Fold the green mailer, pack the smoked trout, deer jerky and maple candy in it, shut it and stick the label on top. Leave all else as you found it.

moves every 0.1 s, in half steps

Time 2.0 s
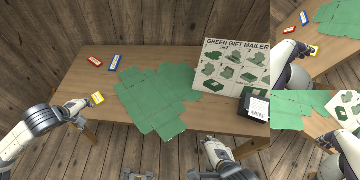C553 R546650281500600500516500599096t515488623i521606624m504606625r487607622l472604602e580653205 L430633320500600500485500401096t515512623i521394624m504394625r487393622l472396602e360625265

hold
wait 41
R500496500 L500496500
R500484500e500484500 L500484500e500484500
R500468500e500466500 L500468500e500466500
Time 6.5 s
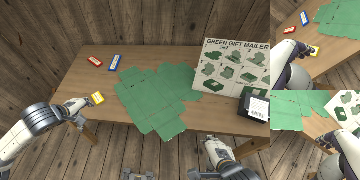C553 R546648281500600500515500599096t515488623i521606624m504606625r487607622l472604602e580652205 L430631320500600500485500401096t515512623i521394624m504394625r487393622l472396602e360624265

R500452500e499454502 L500452500e500454500
R500444500e500450504 L498444499e503450499
R500452500e498456503 L500452500e503456499
R500460500e499462502 L501460498e502462501
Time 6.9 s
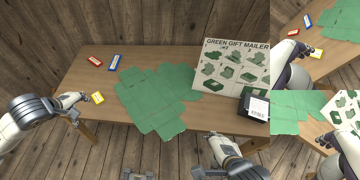C553 R546638281500600500516500599096t515488623i521606624m504606625r487607622l472604602e580642205 L430620320500600500485500401096t515512623i521394624m504394625r487393622l472396602e361614265

R500460500e500460500 L502460501e500460500
R500460500e501458498 L500460500e500458500
R501460498e501460498 L500460500e500460500
R500462500e500462500 L500462500e500462500
